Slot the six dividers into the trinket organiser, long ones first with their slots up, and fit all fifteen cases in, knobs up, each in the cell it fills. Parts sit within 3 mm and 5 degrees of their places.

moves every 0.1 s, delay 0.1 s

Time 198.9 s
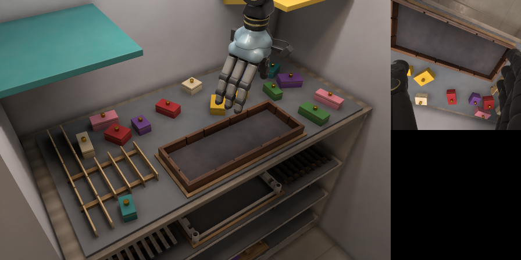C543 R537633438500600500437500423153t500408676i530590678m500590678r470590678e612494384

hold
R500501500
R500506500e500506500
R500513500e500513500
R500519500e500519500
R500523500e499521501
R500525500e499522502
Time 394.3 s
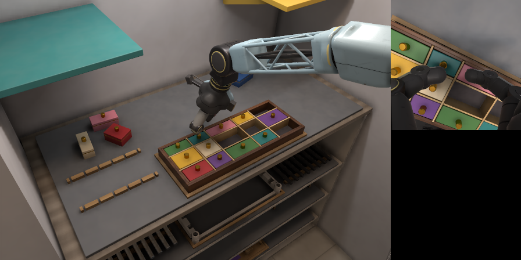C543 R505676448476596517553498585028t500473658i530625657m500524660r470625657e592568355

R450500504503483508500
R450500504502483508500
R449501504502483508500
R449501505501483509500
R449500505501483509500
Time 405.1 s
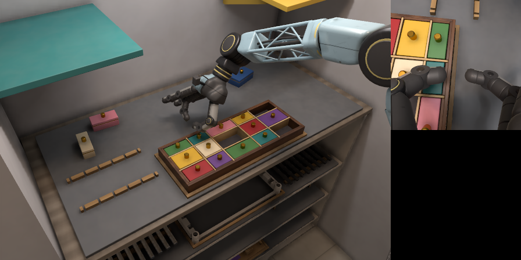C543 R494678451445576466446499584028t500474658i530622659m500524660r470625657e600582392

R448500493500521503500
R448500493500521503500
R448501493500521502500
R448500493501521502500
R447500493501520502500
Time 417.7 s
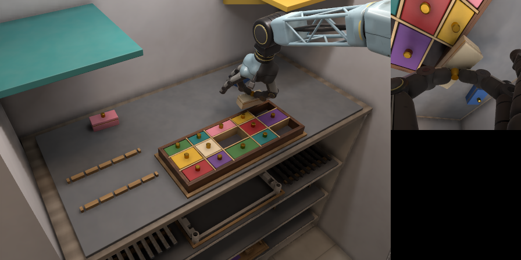C543 R553670480493597525411482542009t500481657i530595676m500513659r470595676e608566367

R524514503501494501500
R511510501500497500500
R504503500500499500500
R500499500
hold
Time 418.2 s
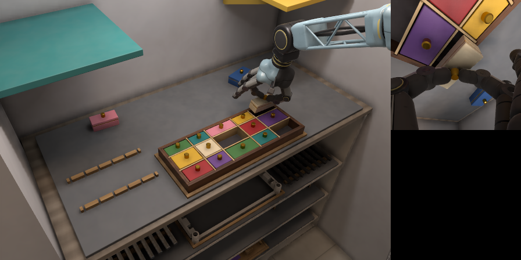C543 R562674481489596526408480534009t500481657i530595676m500513659r470595676e615563367

R500500500
R501504500500500501500
R502508499
R504507499499500501500
R503504499499500500500
R501506501497500496500
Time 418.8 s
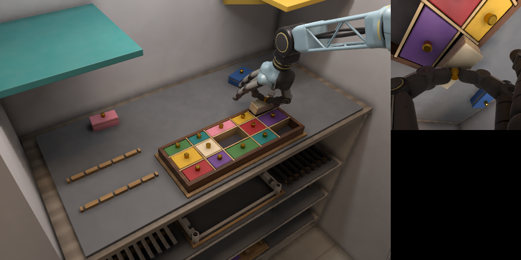C543 R562677481488596526408479535009t500481657i530595676m500513659r470595676e616563367

R498510502495500492500
R495515503494500491500
R495516502494500491500
R496514502496500493500
R497511501498500496500
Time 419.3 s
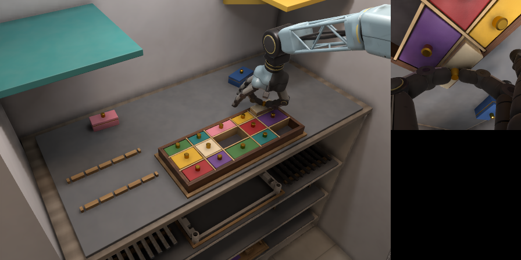C543 R562683482500599517407493536009t500481657i530595676m500513659r470595676e608568374

R500506500499500499500
hold
hold
hold
R500500500t500508497m500487493
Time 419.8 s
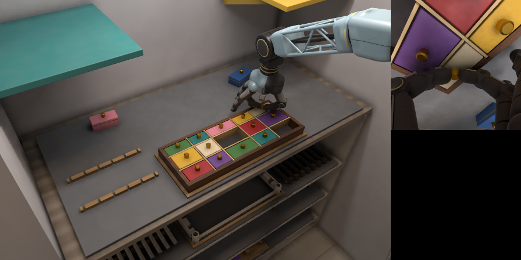C543 R561686482503599515407497536009t500481657i530595676m500513659r470595676e605570376

R500501500t500503499m500495498
R500501500t500499500m500499500
Rm500500499
Rt500499499m500500499
Rt500499499m500501499
Rt500497500m500503500
Rt500493501i500510495m500509500r500510495
